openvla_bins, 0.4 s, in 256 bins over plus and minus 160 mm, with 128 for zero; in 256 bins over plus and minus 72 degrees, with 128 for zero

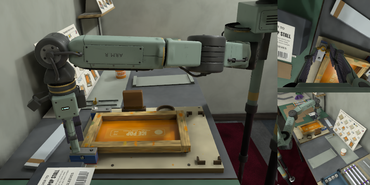R -169 128 628, 7 90 42, -25 -39 88, 37. Base. Camera 454, -7 -90 -42

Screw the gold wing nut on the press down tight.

128 128 128 129 131 129 60 128 128 128
